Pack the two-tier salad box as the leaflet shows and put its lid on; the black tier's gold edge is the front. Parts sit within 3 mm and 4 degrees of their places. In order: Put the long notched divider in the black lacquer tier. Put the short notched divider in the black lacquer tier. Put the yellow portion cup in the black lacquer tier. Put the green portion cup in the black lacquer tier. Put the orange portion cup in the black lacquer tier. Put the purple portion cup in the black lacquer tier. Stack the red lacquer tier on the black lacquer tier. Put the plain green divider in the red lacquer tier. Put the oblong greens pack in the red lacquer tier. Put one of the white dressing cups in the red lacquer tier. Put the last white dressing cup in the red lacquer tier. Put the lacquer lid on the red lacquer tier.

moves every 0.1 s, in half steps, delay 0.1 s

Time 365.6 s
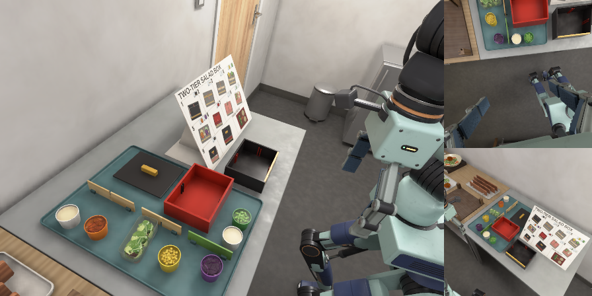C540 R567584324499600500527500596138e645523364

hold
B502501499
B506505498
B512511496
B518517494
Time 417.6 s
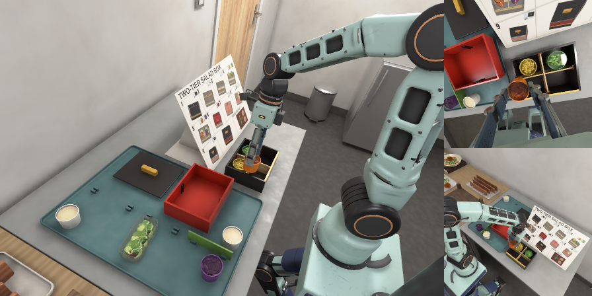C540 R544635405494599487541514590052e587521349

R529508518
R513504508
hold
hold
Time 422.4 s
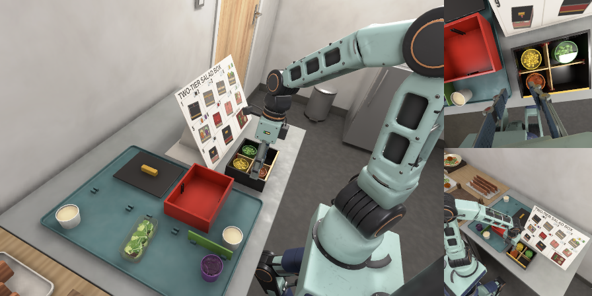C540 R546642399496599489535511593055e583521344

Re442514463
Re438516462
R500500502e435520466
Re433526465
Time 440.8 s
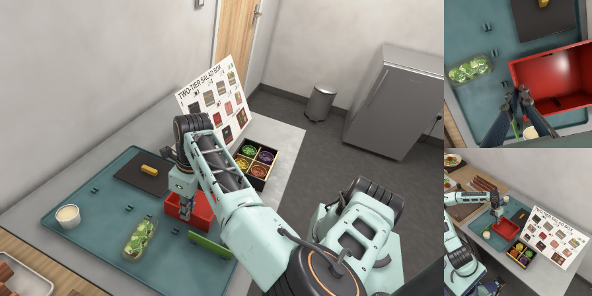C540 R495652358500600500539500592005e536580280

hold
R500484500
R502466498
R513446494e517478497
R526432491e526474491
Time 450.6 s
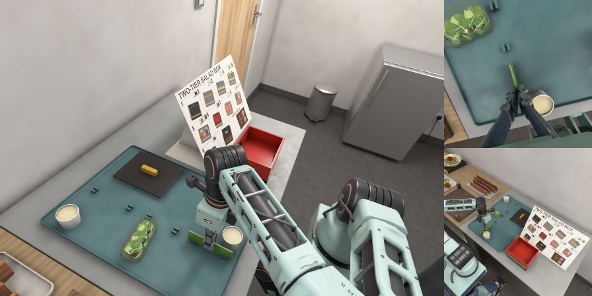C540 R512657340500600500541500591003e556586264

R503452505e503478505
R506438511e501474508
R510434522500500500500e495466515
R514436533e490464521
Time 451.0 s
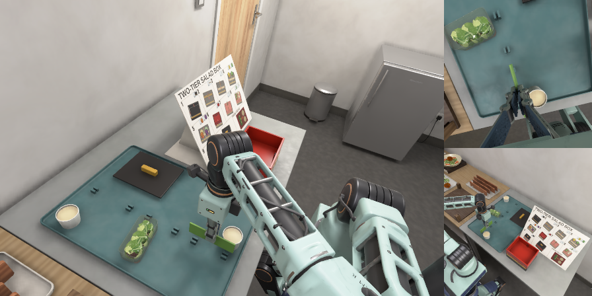C540 R513647341500600500541500591003e557581265

R518442546500500502500e485460526
R524448557502500502500e482458531
R531452573e472456540
R537456586502500500500e466452551
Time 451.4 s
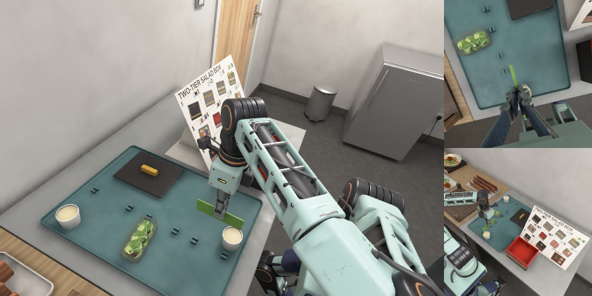C540 R517634351498600500541501591003e554572271

R541464599502500502500e462448562
R545470606504500503500e462446572
R546476612e464444583
R547482617504500501500e467444591
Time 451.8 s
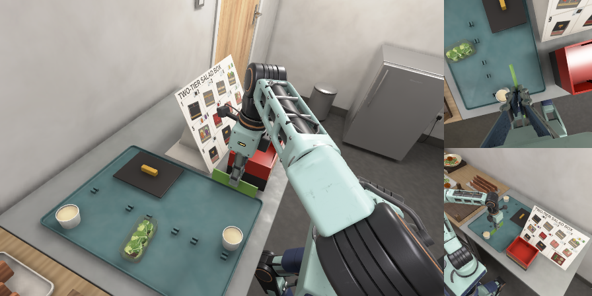C540 R526625372496600500541501591003e546560285

R549490617504500503500e472448598
R549496617506500503500e481450604
R549502619506500503500e488454610
R548508615e493460613
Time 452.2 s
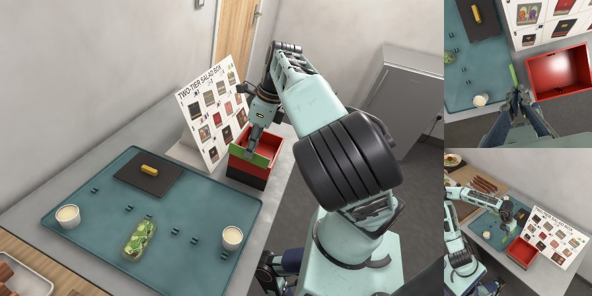C540 R537622397494600502541501591003e541547308

R542512601504500501500e497470601
R533514583e501482582
R522514557504500501500e500492555
R512510533
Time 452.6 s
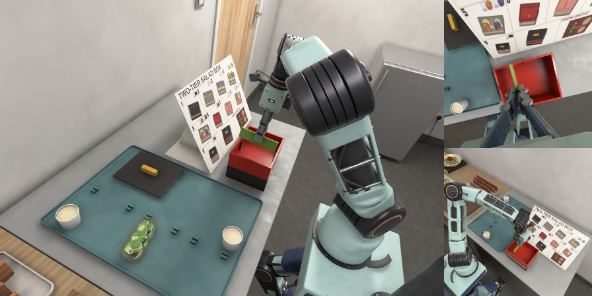C540 R547625419492600502541501591003e541540331

R504504513
R499502504
hold
hold
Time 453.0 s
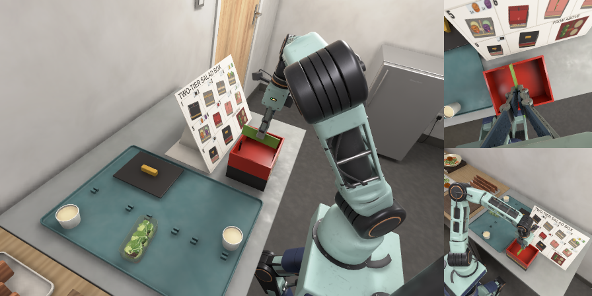C540 R549626423492600504541500591003e541540335

hold
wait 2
R504506499
R506512499500500498500
R504516499
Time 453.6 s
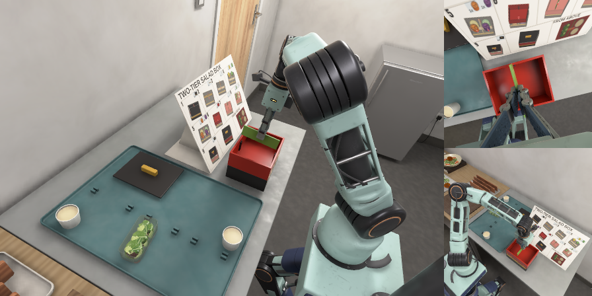C540 R549627423492600504541500591003e541540335

R502514498500500498500
R504512499
R504510499498500498500
R502510500497500493500
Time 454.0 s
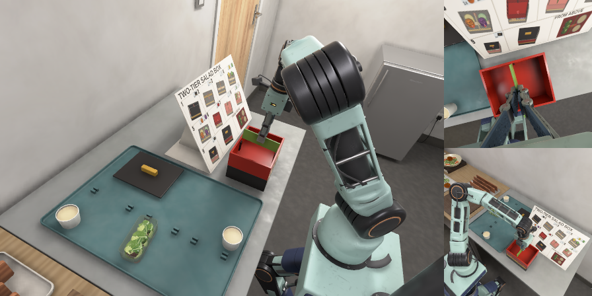C540 R550630423493600504541499591003e540540335

R500512502496500489500
R496514501496500489500
R496516501497500493500
R498520502498500498500
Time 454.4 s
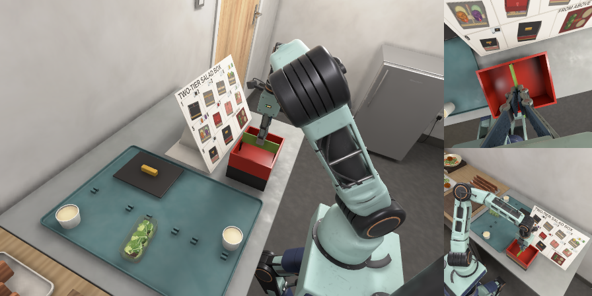C540 R550633423501600501541499591003e537543337

R500524500
R500530500e489510506
R500532500
R500530500
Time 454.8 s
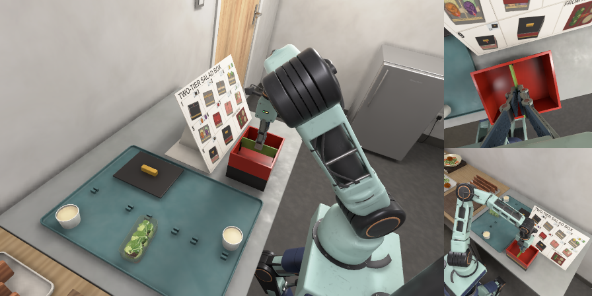C540 R549638423501600500541500591003e535544339

R502522500
R500514500
R500508500
hold
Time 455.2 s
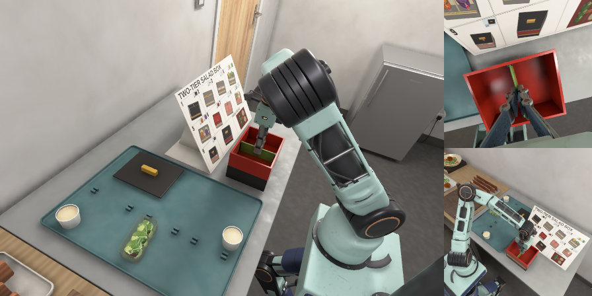C540 R550643423500600500541500591003e534545340

hold
R500500500500500500500
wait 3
R500500500500500500510
hold
hold
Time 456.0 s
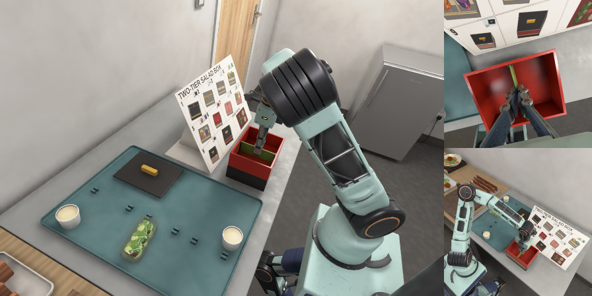C540 R550643423500600500541500591004e534545340

hold
hold
hold
R500488500500500498500
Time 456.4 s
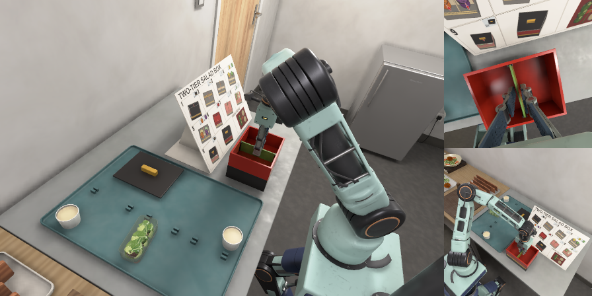C540 R550643423500600500541500591016e534545340

R498472500
R498458500
R496450497e510492488
R484458485498502500500e504498476
